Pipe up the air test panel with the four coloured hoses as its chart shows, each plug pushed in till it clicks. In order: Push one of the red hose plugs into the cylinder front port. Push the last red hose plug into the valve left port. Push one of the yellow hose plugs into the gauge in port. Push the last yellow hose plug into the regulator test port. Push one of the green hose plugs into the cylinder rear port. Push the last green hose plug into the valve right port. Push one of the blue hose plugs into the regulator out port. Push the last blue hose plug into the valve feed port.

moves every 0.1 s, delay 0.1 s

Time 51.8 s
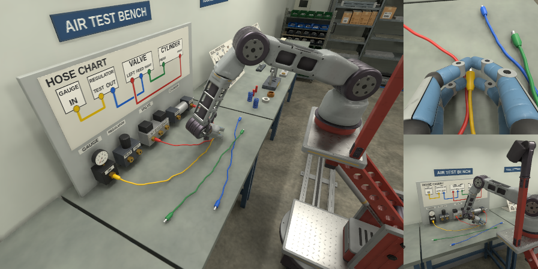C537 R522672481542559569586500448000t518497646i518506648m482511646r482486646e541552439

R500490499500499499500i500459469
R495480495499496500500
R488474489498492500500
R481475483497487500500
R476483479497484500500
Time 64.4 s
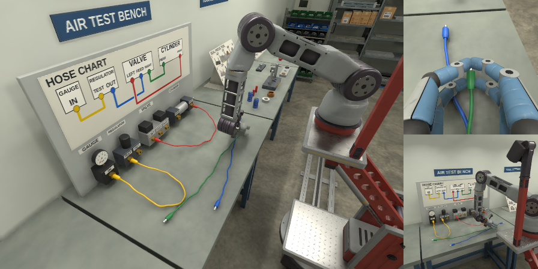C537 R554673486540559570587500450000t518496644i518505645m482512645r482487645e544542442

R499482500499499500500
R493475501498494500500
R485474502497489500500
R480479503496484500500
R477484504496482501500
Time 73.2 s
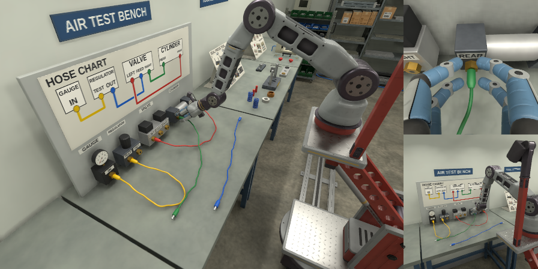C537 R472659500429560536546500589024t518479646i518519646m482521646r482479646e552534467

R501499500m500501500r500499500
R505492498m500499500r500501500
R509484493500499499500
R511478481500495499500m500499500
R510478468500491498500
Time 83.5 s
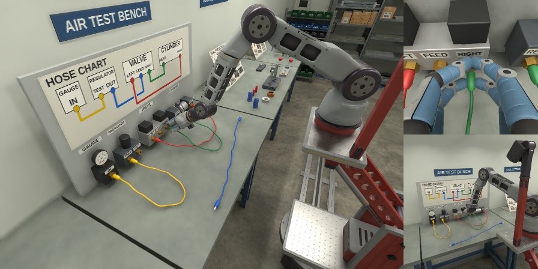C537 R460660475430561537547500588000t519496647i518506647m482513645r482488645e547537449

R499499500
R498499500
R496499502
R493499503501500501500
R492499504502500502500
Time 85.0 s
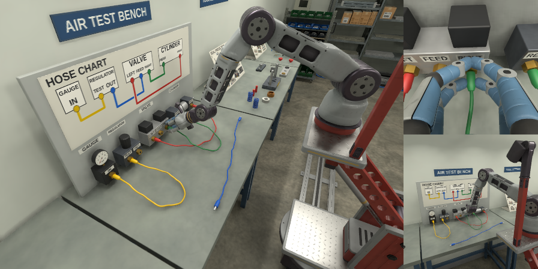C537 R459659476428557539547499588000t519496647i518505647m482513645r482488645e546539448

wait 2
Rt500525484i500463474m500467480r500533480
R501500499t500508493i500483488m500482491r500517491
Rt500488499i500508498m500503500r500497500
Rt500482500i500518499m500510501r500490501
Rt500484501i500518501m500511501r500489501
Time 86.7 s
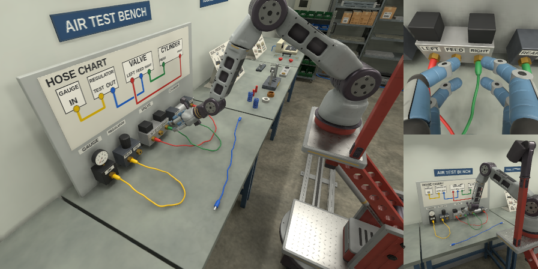C537 R468650466425559530536499593030t518477646i518523647m482523647r482477646e553526445

R519497462499481494500
R520497462499481494500
R520498463499481494500
R519498462499481494500
R519499462499481495500
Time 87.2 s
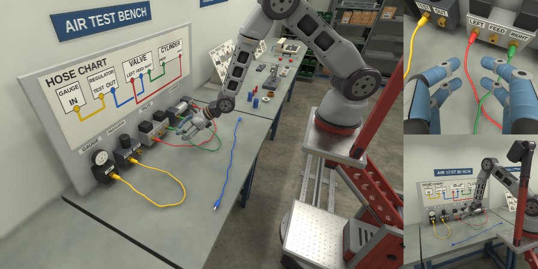C537 R479648445426567505503497600030t518477646i518523647m482523647r482477646e559518442

R520499461498481496500
R520501462498481497500
R520502461498480498500
R521504461498480499500
R521506461497480500500
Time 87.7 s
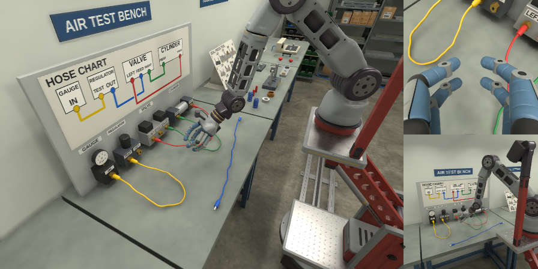C537 R489648424433571479469499595030t518477646i518523647m482523647r482477646e562514439

R521507461497481501500
R521508461497481502500
R521509462497481503500
R521510463496481503500
R521510463496481503500
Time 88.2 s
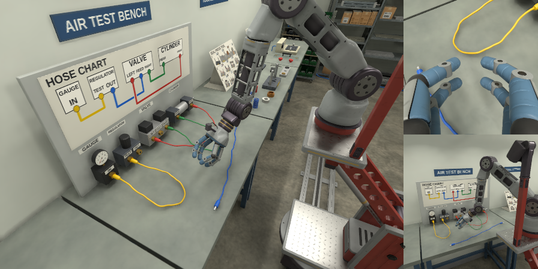C537 R501652403443568455439501579030t518477646i518523647m482523647r482477646e559517434

R521510463496480504500
R521511463496481504500
R520510465496482503500
R517509468497484503500
R513507476497487502500
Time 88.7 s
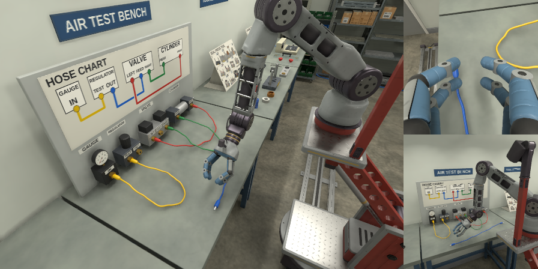C537 R513657383458562434416501554030t518477646i518523647m482523647r482477646e554525428

R510505484498491502500
R505502492
hold
hold
hold
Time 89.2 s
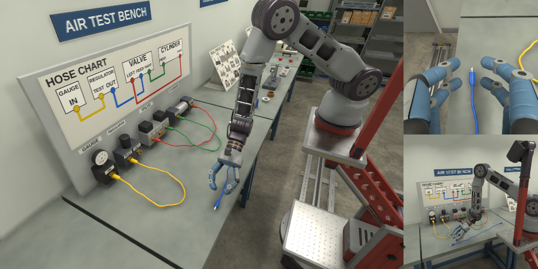C537 R517659375465559427409500542030t518477646i518523647m482523647r482477646e553529424

R497508495t500501500i500498500m500498500r500501500
R495516491t500504500i500495500m500495500r500505500
R494523489500501500500i500495500m500495500
R495523490t500504500i500496500m500496500r500504500
R497522493t500507498i500489497m500489497r500510497
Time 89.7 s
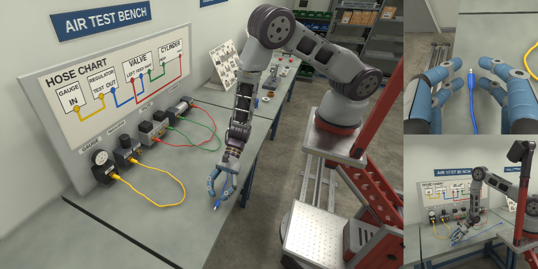C537 R515666372465559427410500543022t518481646i518519647m482519647r482481646e550534421

R498518498t500500501i500499500m500499500r500501500
R500511500t500502501i500497501m500497501r500502501
R500505500t500502501i500498501m500502501r500497501
Rt500505500
Rt500505500i500494500
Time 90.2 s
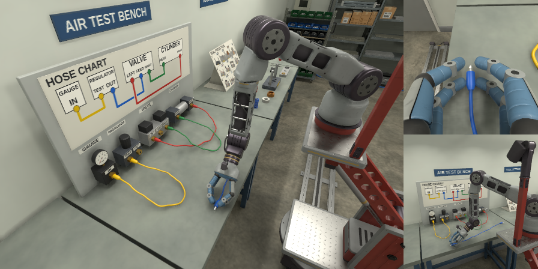C537 R515672371465559427410499543011t518485647i518513647m482515646r482484646e547541419

Rt500505500i500495500
Rt500505500i500495500m500502501
Rt500505500i500494500
Rt500505500i500496500
Rt500508496i500488494m500489496r500511496
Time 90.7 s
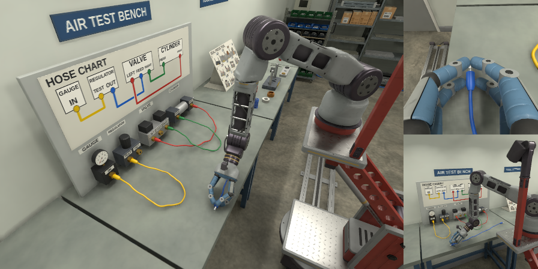C537 R514672371465559427410499543000t519493647i518507647m482515646r482484646e547541419

Rt500517489i500474483m500475487r500525488
Rt500525482i500463472m500463477r500537478
Rm500464477
Rt500524484
Ri500465474m500465478
R501499500
R500491500500501499500
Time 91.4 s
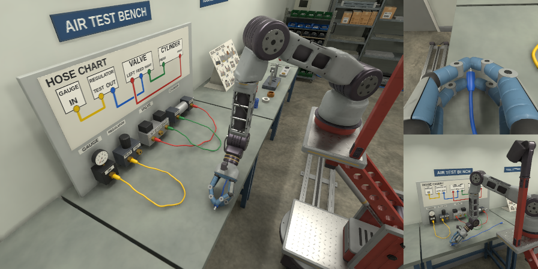C537 R514672371465559427410499543000t519495645i518504645m482512645r482487645e547542419

R498482501500502499500
R492475506501506499500
R485475511502512498500
R479479514502516498500
R477485516503518497500
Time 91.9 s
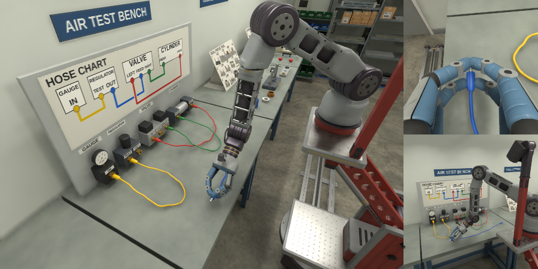C537 R510662374457561433416501554000t519495645i518504645m482512645r482487645e552532420

R476488517503519497500
R476488516503519497500
R475490516503519497500
R475489517503520498500
R475491518503520498500
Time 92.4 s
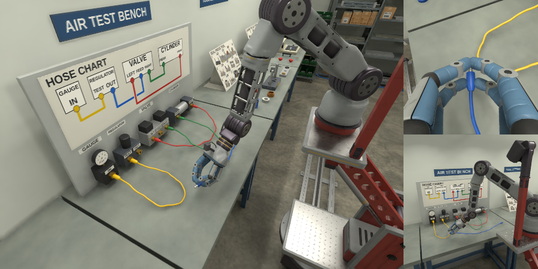C537 R497656383442566453439502579000t519495645i518504645m482512645r482487645e557524419

R474491518503519499500
R474492518502519499500
R474494518502520500500
R473495519502520501500
R472497519502520501500
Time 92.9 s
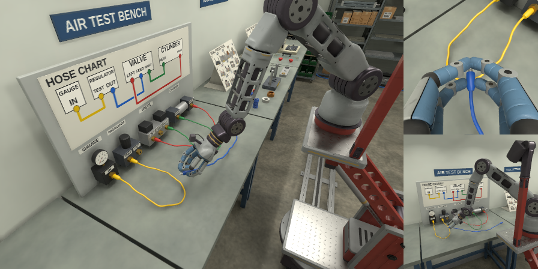C537 R483652393431569478470500595000t519495645i518504645m482512645r482487645e559521417

R472498521501520502500
R472499520501519503500
R471500521501519503500
R471502521501520504500
R471502522501520504500
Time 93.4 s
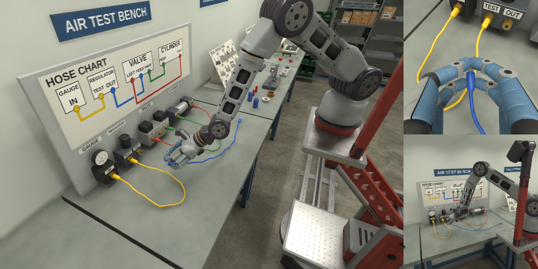C537 R467651405425566504504499600000t519495645i518504645m482512645r482487645e557525415

R471502521501519504500
R470501521501519504500
R471503521501519504500
R472508520501516504500
R473514518501513503500
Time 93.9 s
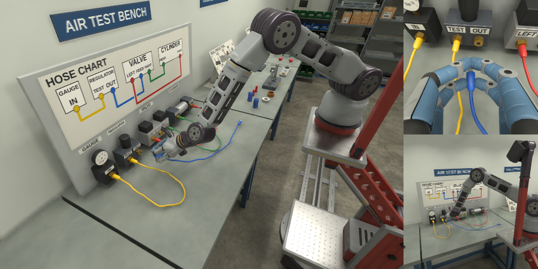C537 R452652416426561530537500593000t519495645i518504645m482512645r482487645e551536414

R478516514501508502500
R484514509
R492509505
hold
hold
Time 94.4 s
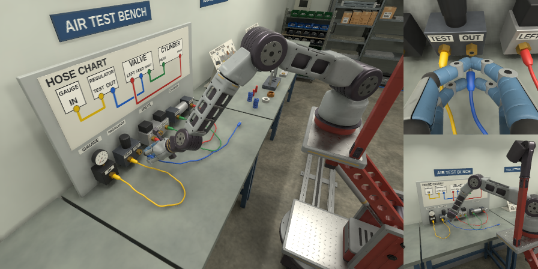C537 R444659422428559537546500589000t519495645i518504645m482512645r482487645e546548415

hold
R494500504500501499500
R488501508
R486501510499501499500
R488500508
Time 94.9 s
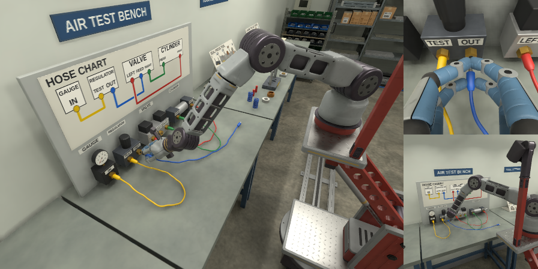C537 R441659424429560538547500588000t519495645i518504645m482512645r482487645e545550416

R490499506
R492501504
R492500504
R493501504
R495499502
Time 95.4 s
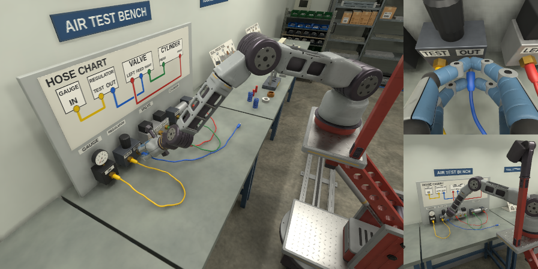C537 R436659427430560538547500588000t519495645i518504645m482512645r482487645e543553418

R497499502500500500500
R498499501
hold
hold
R496500502
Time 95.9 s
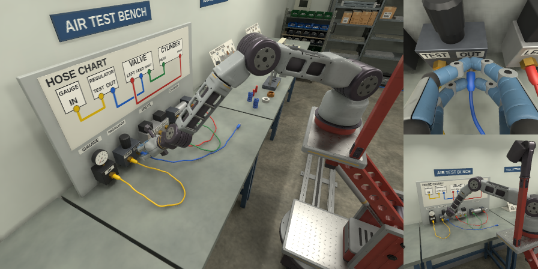C537 R435659427430561537547500588000t519495645i518504645m482512645r482487645e543553418

R493500504
R493499504501500502500
R492499504m500465479
R492500504501500503500
R491499505501500504500
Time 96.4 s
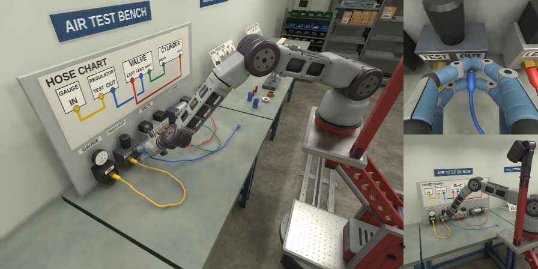C537 R435659427430560538547500588000t519495645i518504645m482512644r482488644e543554419

R490499505502500504500
R490500505502500504500
hold
R493500504
R496500502
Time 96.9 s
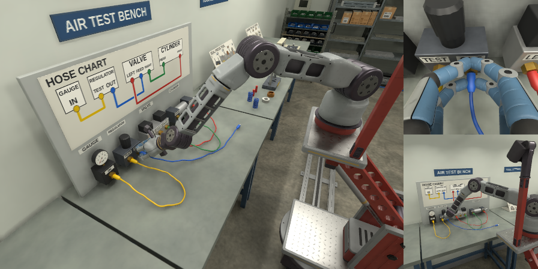C537 R434659428427557538547500588000t519495645i518504645m482512644r482488644e543555418

R499500501
R502500499
R504500498
hold
Rm500465478
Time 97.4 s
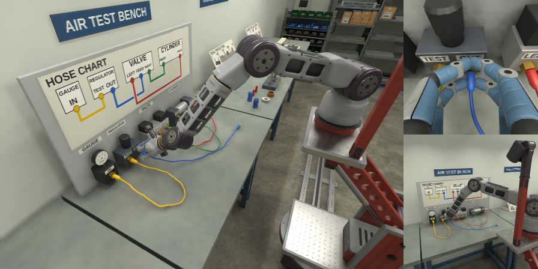C537 R434659428427556539547500588000t519495645i518504645m482512645r482487645e543554418

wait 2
R502501499t500520487i500469478m500468481r500531482
R501501499t500506495i500487491m500484492r500516493
Rt500489500i500510499m500503500r500497500
Rt500483502i500519502m500511502r500490502
Ri500518503m500511502r500488502
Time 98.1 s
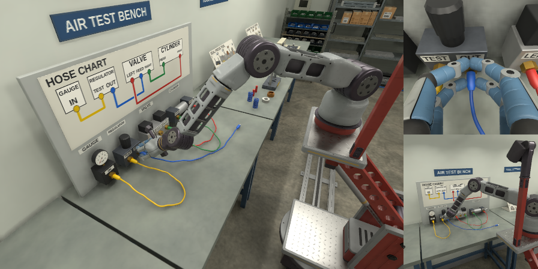C537 R435659427427556539547500588001t519490644i518507644m482515645r482486645e543555418

Rm500510501
Rm500503500r500497500
R500498500i500502500
R504492498r500501500
R510484497500501500500
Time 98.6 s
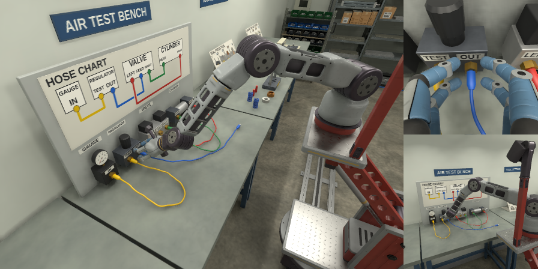C537 R435659427427556539547500588029t519477647i518523647m482524647r482477646e543554418

R521478500499505499500
R532477507498509498500
R538484517497514497500
R541492525496517496500
R542497528495519496500
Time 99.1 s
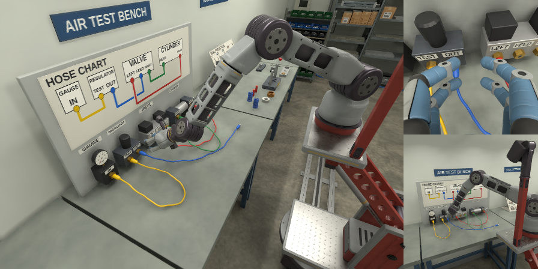C537 R449649431435559547559502581030t519477647i518523647m482524647r482477647e548541417

R542497528495519496500
R542498528496519496500
R542497529496520496500
R543498528496520496500
R543499529497520496500
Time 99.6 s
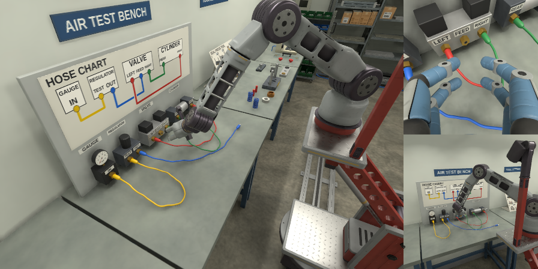C537 R472648446456567560582503556030t519477647i518523647m482524647r482477647e553530421

R543500529498520496500
R544501529498520497500
R544503529499520497500
R544504529500520497500
R544506527501520498500
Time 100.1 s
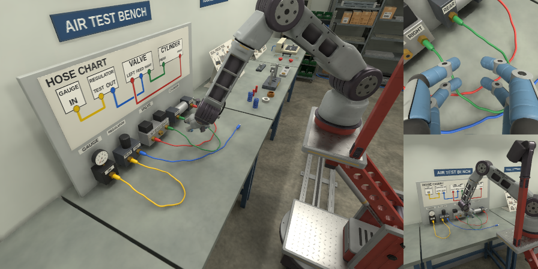C537 R495649462483571568597500525030t519477647i518523647m482524647r482477647e555524427

R544506528502519499500
R544508527504519499500
R544509527504519499500
R543510526505519499500
R543510526505519499500
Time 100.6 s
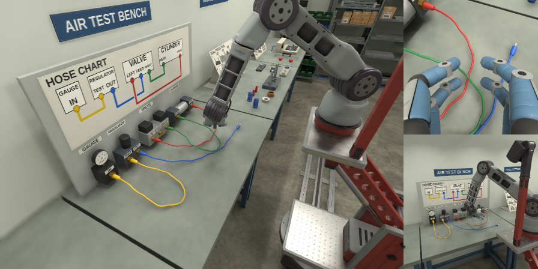C537 R519653476508568573600499491030t519477647i518523647m482524647r482477647e554524433

R542510526505519498500
R542509526505519499500
R540510524505518499500
R536509522504516499500
R527507517503512499500
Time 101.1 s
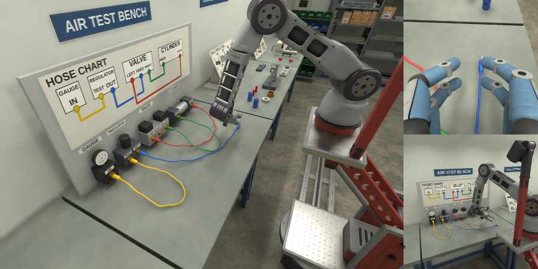C537 R541658490533561572591499459030t519477647i518523647m482524647r482477647e551529443

R519505512502509499500
R510502506
hold
R500500499501500500500
hold
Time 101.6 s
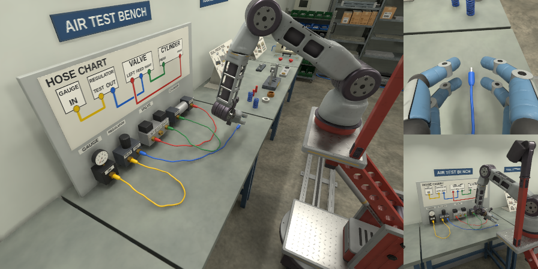C537 R549659494541559569586500449030t519477647i518523647m482524647r482477647e550532449

hold
R502508505t500502500i500498500m500498500r500502500
R505516509t500505500i500495500m500495500r500505500
R506523511500501500500t500505500i500495500r500505500
R505524509t500501500i500499500m500498500r500501500
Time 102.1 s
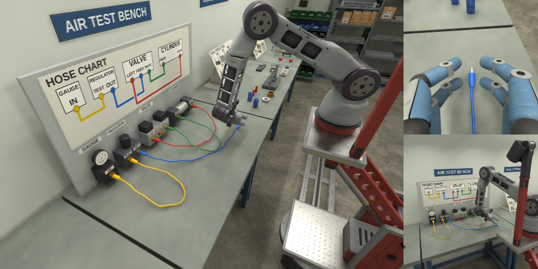C537 R550664496541559570586500449024t519480647i518520647m482521647r482480647e548535450

R503523506t500507498i500490497m500490497r500510497
R501518503t500502500i500498500m500499500r500502500
R500510501t500505500i500496500m500497500r500504500
R500504500t500503501i500498501m500501501r500502501
Rt500504500i500496500m500502501r500498501
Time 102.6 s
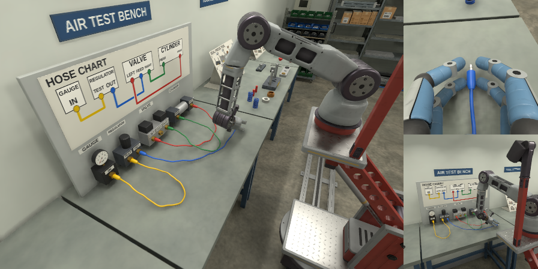C537 R551672499542559569586500448013t519486646i518515646m482516646r482485646e545543453

R500502500t500505500i500496500
Rt500505500i500496500
Rt500505500i500496500
Rt500505500i500496500
Ri500496500
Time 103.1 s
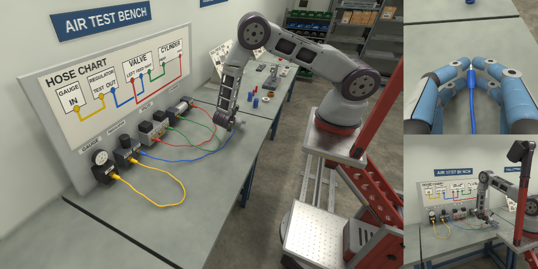C537 R551672499542559569586500448000t519493647i518509646m482516646r482485646e545543453

Ri500495500
Rt500508496i500488494m500489496r500511496
Rt500518489i500475485m500475488r500525488
Rt500526482i500464473m500463478r500537477
Rt500526482i500464473m500464478r500537477
Rt500525483i500464474
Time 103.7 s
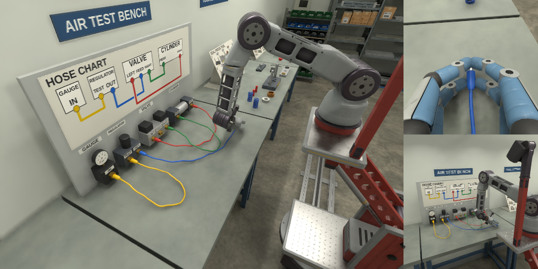C537 R551672499542559569586500448000t519496646i518506646m482513645r482487645e545543453

R500500500
R500492500r500536478
R498483499499499500500
R491476495498494500500
R484474491497489500500
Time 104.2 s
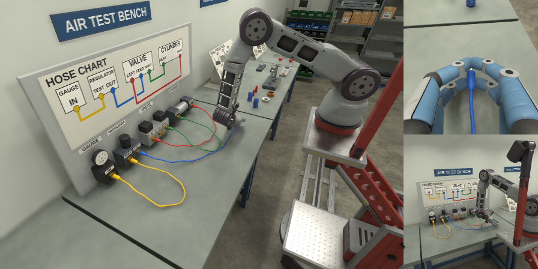C537 R550668498541559569586500450000t519497645i518506646m482513645r482488645e546540453

R477479488497485500500
R474486488496484501500
R472489487496483501500
R473489487496482501500
R473490486496481500500
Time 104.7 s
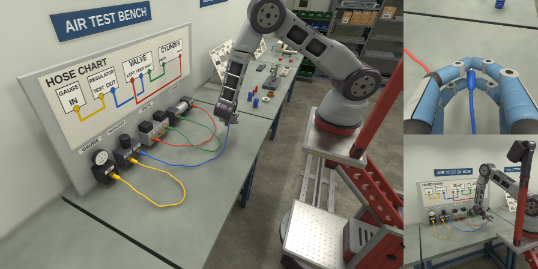C537 R537659492520564574597498475000t519497645i518506646m482513645r482488645e551529446

R472490486495482500500
R471490486496482501500
R471491486496482501500
R471492485497482501500
R470493485498482502500
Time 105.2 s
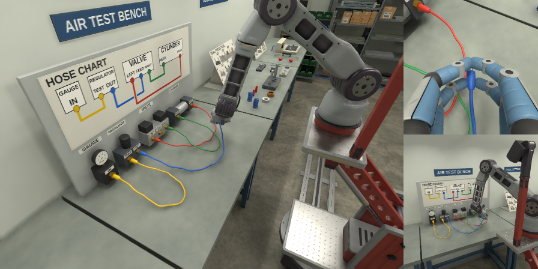C537 R521654485495570572600498508000t519497645i518506646m482513645r482488645e556522440

R469494484499481502500
R469495484499481502500
R468496483500481502500
R468498483501482502500
R467500483502482502500
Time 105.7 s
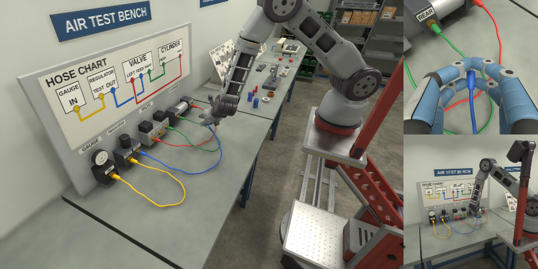C537 R504651476470570565591501541000t519497645i518506646m482513645r482488645e557520437

R467500482502482502500
R467501482502481503500
R467501482503481503500
R466502482503482503500
R466501482503482503500
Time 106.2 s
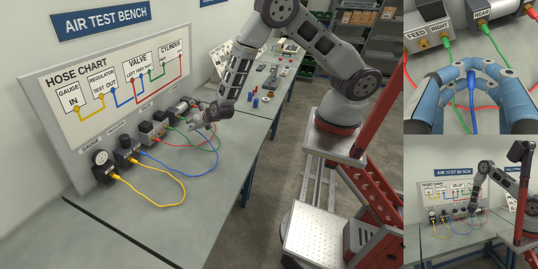C537 R486652466447565555573501568000t519497645i518506646m482513645r482488645e555523435

R467502482503482503500
R467503483503482503500
R467508488502485503500
R470514495501488502500
R477516500501493501500
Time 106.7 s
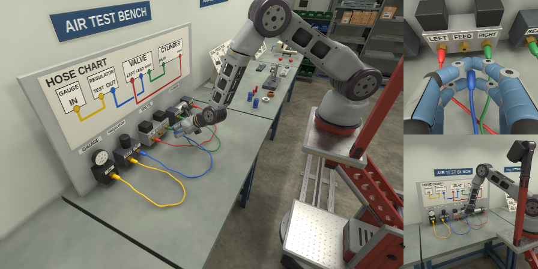C537 R468654457430560540550500587000t519497645i518506646m482513645r482488645e551529435

R485514504
R493509503
hold
hold
hold
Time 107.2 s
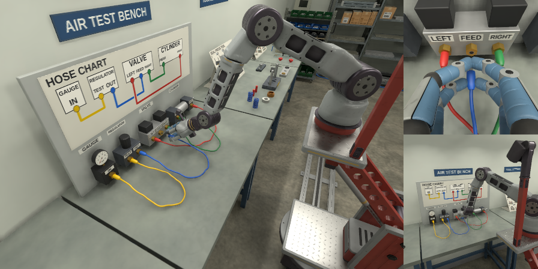C537 R462659458428559538546500589000t519497645i518506646m482513645r482488645e547536437

R494501504
R488501507499500499500
R486501508
R488499507500501499500
R490500506
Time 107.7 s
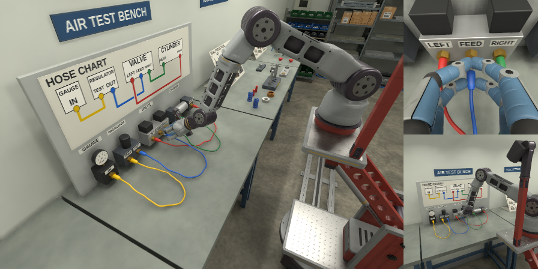C537 R458659460429560537547500588000t519497645i518506646m482513645r482488645e547538438

R492500505
R493500504
R493500503
R495500502
hold
